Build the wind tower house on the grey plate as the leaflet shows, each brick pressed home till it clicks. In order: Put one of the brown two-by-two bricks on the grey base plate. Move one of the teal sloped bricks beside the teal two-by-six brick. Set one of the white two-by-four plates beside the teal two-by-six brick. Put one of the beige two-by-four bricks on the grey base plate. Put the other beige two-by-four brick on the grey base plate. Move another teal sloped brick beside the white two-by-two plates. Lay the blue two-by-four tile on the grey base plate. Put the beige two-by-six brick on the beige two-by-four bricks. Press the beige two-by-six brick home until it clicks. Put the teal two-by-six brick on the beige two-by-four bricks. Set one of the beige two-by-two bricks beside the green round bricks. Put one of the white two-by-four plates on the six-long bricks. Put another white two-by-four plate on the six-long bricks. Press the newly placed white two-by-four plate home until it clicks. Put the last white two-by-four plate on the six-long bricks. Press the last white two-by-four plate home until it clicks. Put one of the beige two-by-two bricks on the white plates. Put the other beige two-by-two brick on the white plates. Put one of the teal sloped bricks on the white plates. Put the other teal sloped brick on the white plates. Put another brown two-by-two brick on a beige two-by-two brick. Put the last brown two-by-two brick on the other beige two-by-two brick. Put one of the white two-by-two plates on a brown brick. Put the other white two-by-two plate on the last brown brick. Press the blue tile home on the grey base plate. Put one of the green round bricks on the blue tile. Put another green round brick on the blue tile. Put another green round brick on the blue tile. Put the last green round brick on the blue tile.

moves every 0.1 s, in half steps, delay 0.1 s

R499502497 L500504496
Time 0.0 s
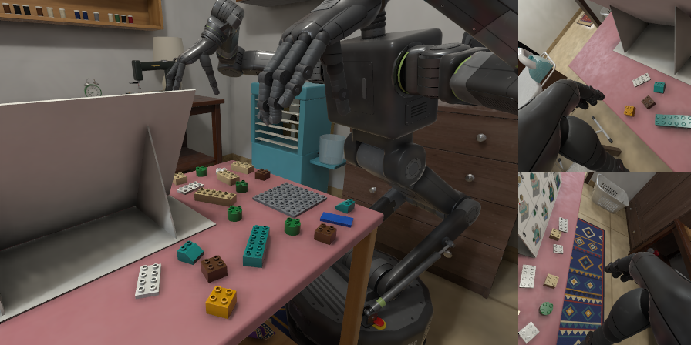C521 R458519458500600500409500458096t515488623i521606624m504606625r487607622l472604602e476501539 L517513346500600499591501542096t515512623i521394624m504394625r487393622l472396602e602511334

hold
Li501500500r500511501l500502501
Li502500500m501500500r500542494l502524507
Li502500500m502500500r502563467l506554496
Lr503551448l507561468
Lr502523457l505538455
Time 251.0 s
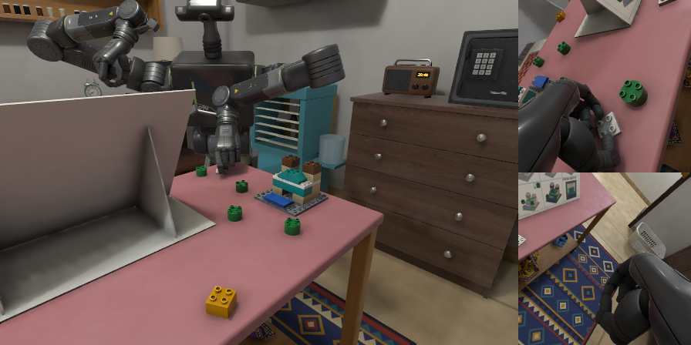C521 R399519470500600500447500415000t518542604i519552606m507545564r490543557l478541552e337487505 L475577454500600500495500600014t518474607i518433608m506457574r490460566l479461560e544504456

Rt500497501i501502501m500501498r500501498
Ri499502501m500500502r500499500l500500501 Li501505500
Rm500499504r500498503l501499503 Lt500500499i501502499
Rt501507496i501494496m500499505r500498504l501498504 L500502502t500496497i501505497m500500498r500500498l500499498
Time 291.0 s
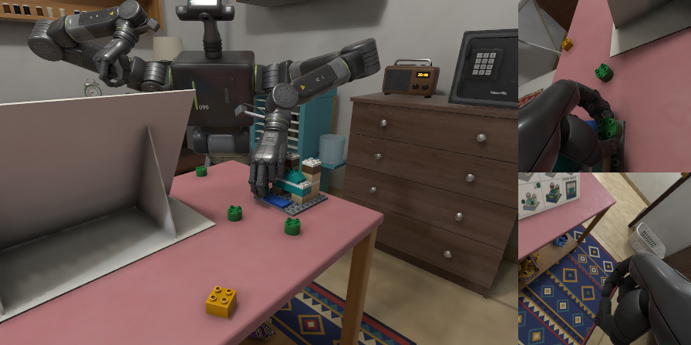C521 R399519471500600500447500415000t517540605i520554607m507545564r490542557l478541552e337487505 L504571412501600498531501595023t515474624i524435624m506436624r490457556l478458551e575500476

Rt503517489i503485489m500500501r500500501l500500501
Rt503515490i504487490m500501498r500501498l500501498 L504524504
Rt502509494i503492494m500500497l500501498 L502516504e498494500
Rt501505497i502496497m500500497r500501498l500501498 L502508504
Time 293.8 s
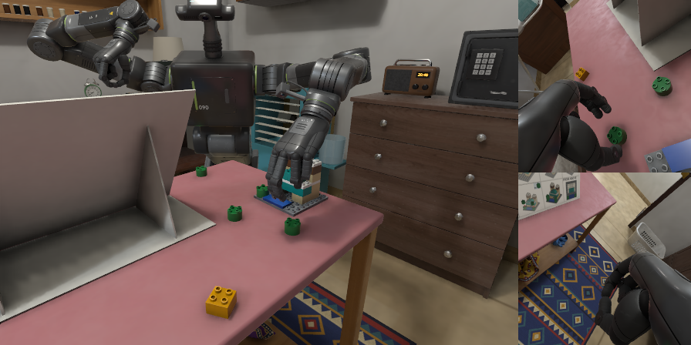C521 R400519470500600500447500415000t517540605i520554607m507545563r490543556l478542551e337487505 L517558379500600501566499575047t515484624i524422626m506422626r490460566l479461559e566505467

Rt502514491i503486491r500499502l500499502 L508548484498508500500e482524484
Rt503517489i503485489m499500500r500500499l500500499 L504530496
Rt502512493i502489493m500500497r500501497 L502512500
Rt502507496i502494496l500501498
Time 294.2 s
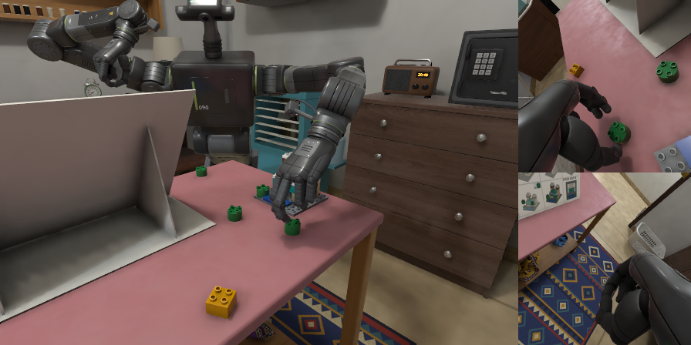C521 R400519470500600500447500415000t517542604i519552606m506544566r490542558l478541553e337487505 L519565375500600501570500571047t515484624i524422626m506422626r490460566l479461559e562511463

Rt501502499i501498499m500500497r500501498l500501498
Rt500497501i499502501m500501497r500501498l500501498
Rm500501500r500500499l501500500 L500510502
Rm500500503r500499502l501499502 L500526500498500500500
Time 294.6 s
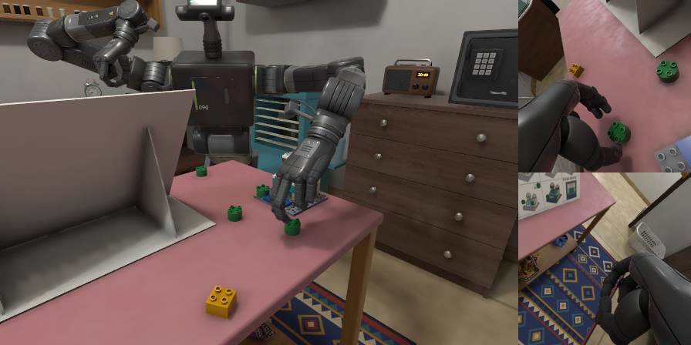C521 R400519470500600500447500415000t518540605i520553607m506545561r490543555l478542550e337487505 L519565375500600501570500571047t515484624i524422626m506422626r490460566l479461559e562511463

Rt500503498i500497498m500499505r500499504l501499503 L500536500
Rt501511494i502490494l501499503 L500536502
Rt503517489i504485489m500500501r500500501l500500501 L500524502
Rt503515491i504487491m500501498r500501498l500501498 L500512502
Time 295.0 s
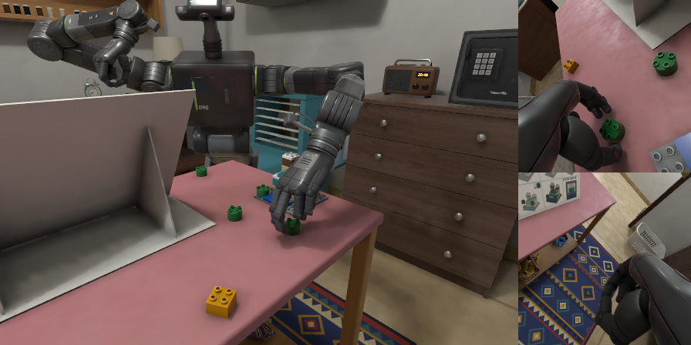C521 R400519470500600500447500415000t517541604i519553606m506544566r490542559l479541553e337487505 L519571375500600500570500571047t515484624i524422626m506422626r490460566l479461559e562514463

Rt502510494i503491494m500500497
Rt501505497i502496497m500500497r500501498
Rt501500500i501500500m500500497r500501498l500501498 Lt500495500i500506500m500506500
Rt500497501i500502501m500501498
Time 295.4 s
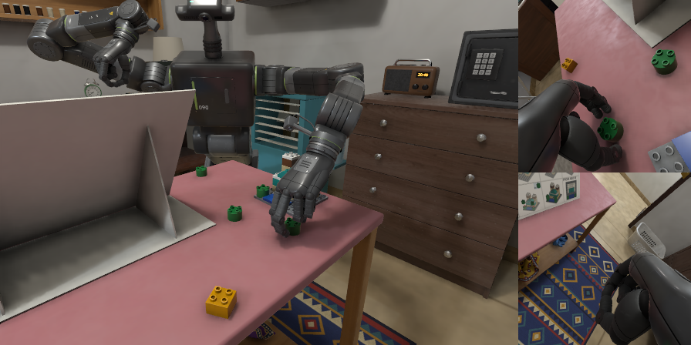C521 R400519470500600500447500415000t518542604i520552606m507544563r490543557l478542551e337487505 L519572375500600500570500571046t515484624i524423626m506422626r490460566l479461559e562514463

Ri499502501m500500502r500499501l501500501 Lt500495500i500506500m500506500
Rm500500504r500498503l501499503 Lt500496500i500506500m500506500
Rt501507496i501494496m500499505r500498504l501498504 Lt500496500i500506500m500506500
Rt502515491i502487491m500500502r500499502l500499502 Lt500496500i500506500m500506500
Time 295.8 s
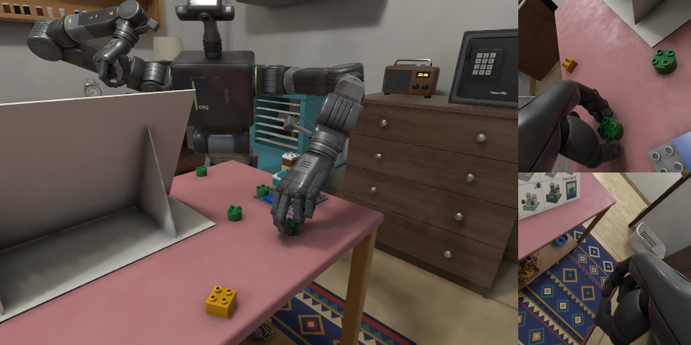C521 R400519470500600500447500415000t517539605i520554607m506545565r490542558l479541552e337487505 L519572375500600500570500571032t515478624i524431626m506430626r490460566l479461559e562515463

Rt503517489i503484489m500500499r500501499l500500499 Lt500496500i500506500m500506500
Rt502512493i502489493m500500497r500501497 Lt499500500i500502500m500506500
Rt502507496i502493496m500500497l500501498 Lt500493498i499505498m500503498
Rt501502499i501498499m500500497r499501498l500501498 Lt502478494i498511497m500508496r500500498l500499498
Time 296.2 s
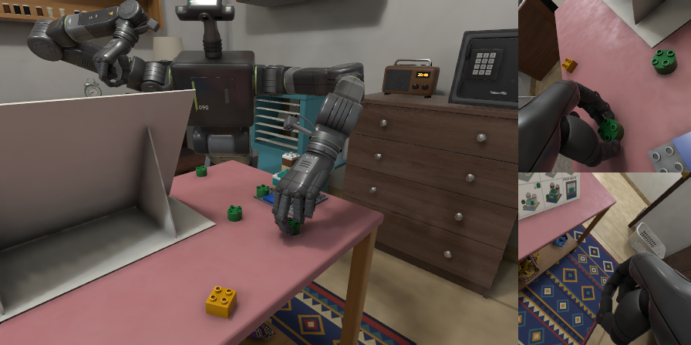C521 R399519470500600500447500415000t517542604i520552606m507544564r490542557l478541552e337487505 L519572375500600500570500571027t515478625i524435626m506436626r490460566l479461559e562514463

Rt500497501i499502501m500501497r499501498l500501498 Lt504465487i498516494m500514493r500500497l501500497
Rm500501500r500501499l500500499 Lt504463485i498518493m499516492l501499497
Rm500500503r500499502l501499502 Lt504464485i497520492m499517492r500500497l501499498
Rt500503499i500497499m500499505r500499504l501499503 Lt504464486i497519493r500500497l500500498
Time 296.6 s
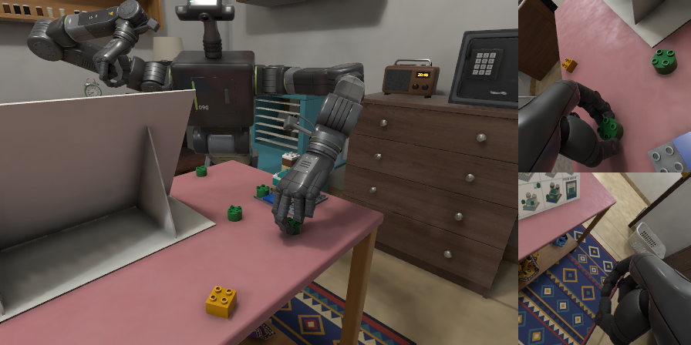C521 R400519470500600500447500415000t518540605i520554607m507545562r490543555l478542550e337487505 L519572375500600500570500571023t515474624i525436625m506436625r490460563l479460556e562515463

Rt501511494i501490494m500499504r500499503l501499503 Li496520493l500500498
Rt503517489i503484489m500500501r500500501l500500501 Lr500500497l500500498
Rt503514491i503487491m500501497r500501497l500501498
Rt502509494i502492494m500500497 L500498504r500499497l500499498
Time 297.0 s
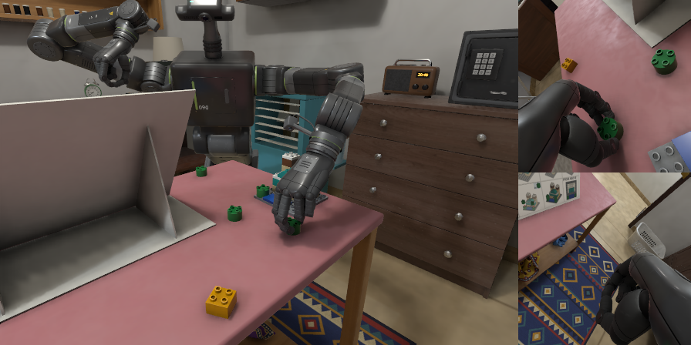C521 R400519470500600500447500415000t517542604i519552606m507544566r490542559l478541553e337487505 L519572375500600500570500571023t515474624i524436626m506436625r490460560l479460554e562515463

Rt501505497i501496497m500500497 L502482508500504500500
Rt501500500i501500500m500501497r500501498l500501498 L504466518500514500500
Rt500497501i500503501m500501498 L507462540500534500500r500499499l500499499
Rm500500502r500499501l501499501 L510472562500552500500e524494517
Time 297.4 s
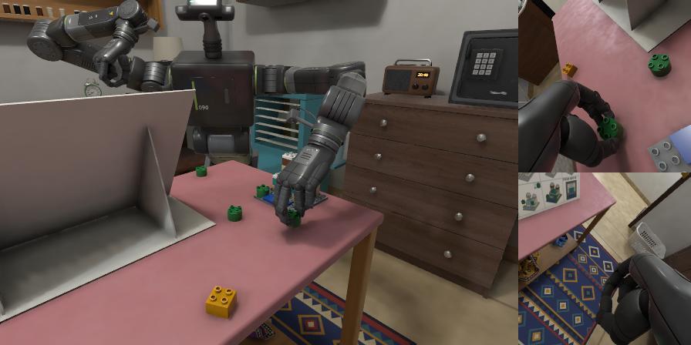C521 R399519470500600500447500415000t517542604i520552606m507545562r490543556l478542551e337487505 L519569376500600500573500568023t515474624i524436626m506436625r490459558l478459552e563513464

Rm500499504r500498503l501498503 L512480572500562500500
Rt501507496i501493496m500499505r500498504l501498504 L512488570500562500500r499499499l500500499
Rt503515491i503486491 L509508554500546500500
Rt503517489i503484489m499500500r500501500l500501500 L505526534502528500500
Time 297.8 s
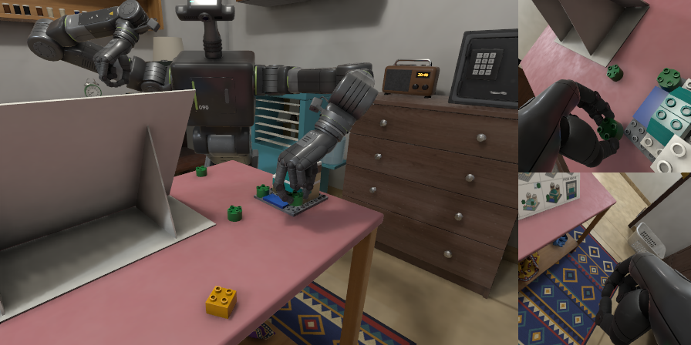C521 R400519470500600500447500415000t517541604i520552606m507544566r490541559l479540553e337487505 L521564390500600499595500531023t515474624i524436626m506436625r490458556l478458551e569513468

Rt502512493i502489493m500500497r500501497l500501498 L502526516502514500500
Rt502507496i502494496
Rt501502499i501498499m500500497l500501498
Rt500497501i499502501m500501497r499501498l500501498
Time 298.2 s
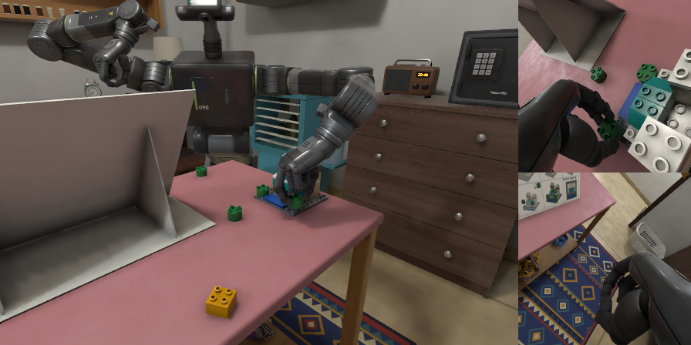C521 R400519470500600500447500415000t518542604i522552606m506544563r490542557l478541552e337487505 L522568393500600499597500522023t515474624i524436626m506436625r490458556l478458551e570516469

Rm500501500r499501499l500500499
Ri499502501m500500503r500500502l501499502 L498504504502496502500
Rt500503499i500497499m500499505r500499504l501499503 L494506508504492504500
Rt502511494i502490494l501499503 L494510510504492504500
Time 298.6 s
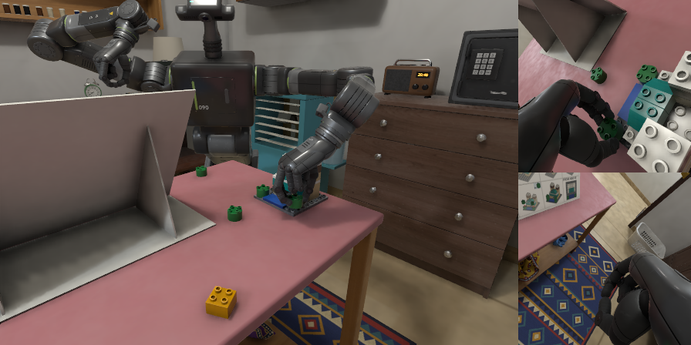C521 R400519470500600500447500415000t518539605i520554607m506545564r490543557l478541552e337487505 L522568393499600501597501524023t515474624i524436626m506436625r490458556l478458551e570516469

Rt503518489i503484489m500500501r500500501l500500501 L496512508
Rt503514491i504487491m500501497r500501497l500501498 L500512504500498500500
Rt502510494i503491494m500500497r500501497l500501498 L498510504
Rt501505497i502496497m500500497l500501498 L498508504
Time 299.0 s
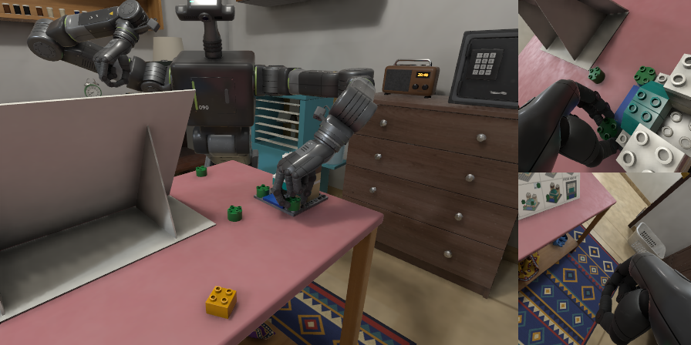C521 R400519470500600500447500415000t518542604i519552606m506545564r490543557l478541552e337487505 L521570394498600502596501527023t515474624i524436626m506436625r490458556l478458551e571517469

Rt500499500i501500500m500501497r500501498l500501498
Rt500497501i501502501m500501498
Ri499502501m500500502r500500501l501499501
Rm500499504r500498503l501498503
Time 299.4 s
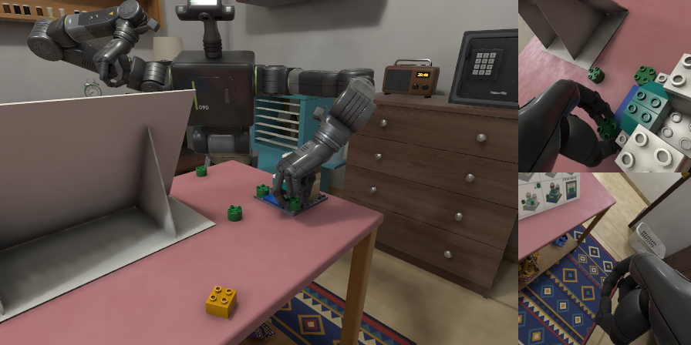C521 R400519470500600500447500415000t518540605i520554607m506545561r490544555l478543550e337487505 L521570394498600502596501527023t515474624i524436626m506436625r490458556l478458551e571517470

Rt501507496i501494496m500499505r500498504l501498504 L500508502
Rt502515491i502487491r500499502l500499502 L500514502t505464485i497521492m500516493r500499499
Rt503517489i503484489m500500499r500501499l500501500 L500520502
Rt502512493i502489493m500500497r500501497l500501498 L500526504
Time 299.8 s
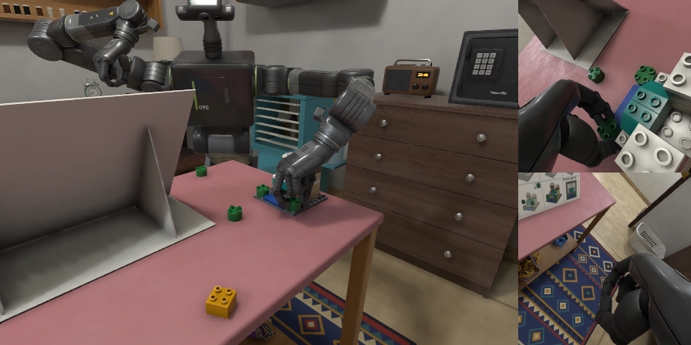C521 R400519470500600500447500415000t517542604i520552606m506544566r490542559l478540554e337487505 L521570394498600501596502527023t515474624i525436626m506436625r490457556l478458551e571518470

Rt502507496i502493496 L500528504e498502498
Rt501502499i501498499m500500497r500501498l500501498 L500528504
Rt500497501i499502501r500501498l500501498 Lt504464485i496518493m499516492
Rm500501500r500500499l500500499
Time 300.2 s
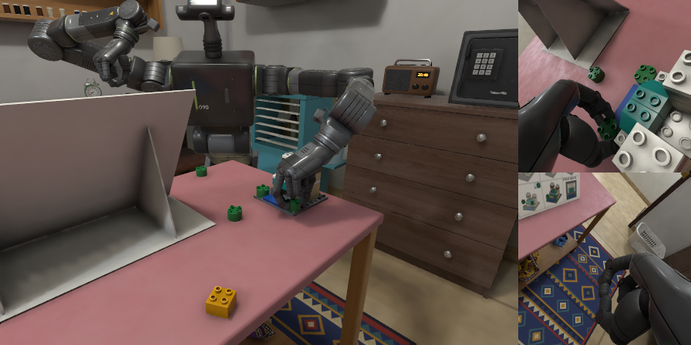C521 R399519471500600500447500415000t518542604i523552606m506544562r490543556l478542551e337487505 L521571394497600501596503528023t515475624i525437625m506437625r490457556l478458551e571517469

Rm500500503r500499502l501499502
Rt500503498i500497498m500500505r500499504l501499503
Rt502511494i502490494m500499504l501499503 L500520504
Rt503517489i503485489m500500501r499500501l500500501 L500508504
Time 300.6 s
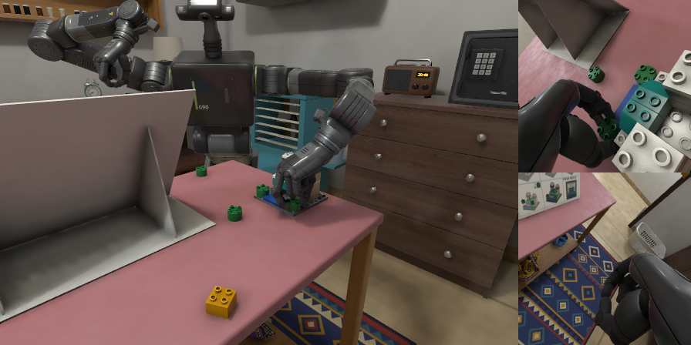C521 R399519470500600500447500415000t517541604i520553606m506544566r490542558l479541553e337487505 L521571394497600501596503527023t515475624i525437625m506437624r490457556l478458551e570518469

Rt503515491i504487491m500500497r499501498l500501498 L500502504t502481495i498509497m500508497
Rt502510494i503491494l500501498 L500500504t500501500i500501500m500501500
Rt501505497i502496497m500500497r500501498l500501498 Li500499500m500499500
Rt501500500i501500500m500501497r500501498l500501498 Lt500501500i500499500m500499500
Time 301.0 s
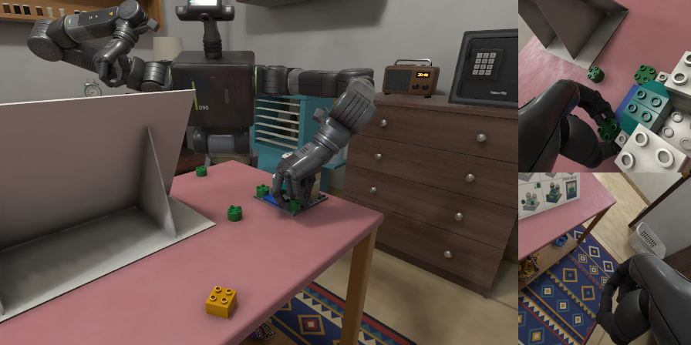C521 R400519470500600500447500415000t517542604i519552606m507544564r490543557l478542552e337487505 L520571394498600502596501527025t515477624i525436625m506437625r490457556l478458551e571517469

Rt500497501i500502501m500501498r500501498 Lt500501500i500498500m500498500
Ri499502501m500500501r500499501l501499501 Lt500502500i500498500m500498500
Rm500499504r500498503l501498503 Lt500507500i499491500m500491500r500502504l500501503
Rt501507496i501494496m500499505r500498504l501498504 Lt500505500i499490500m500489500
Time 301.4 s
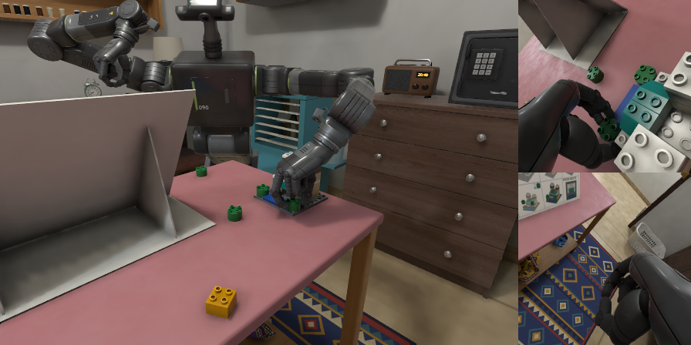C521 R400519470500600500447500415000t517540605i520554607m507545562r490543556l478542551e337487505 L521571395498600502596501527030t515479624i525433625m506434625r490457556l478458551e571517470

Rt503515491i503487491r500499502l500499502 Lt500503500m500492500r500502507l501502506
Rt503517489i503484489m500501500r500501499l500501500 Li499497500l501501503
Rt502512493i502489493m500500497r500501497l500501498 Lr500500504
Rt502507496i502493496m500500497 Lt500499500r500500502l500500502
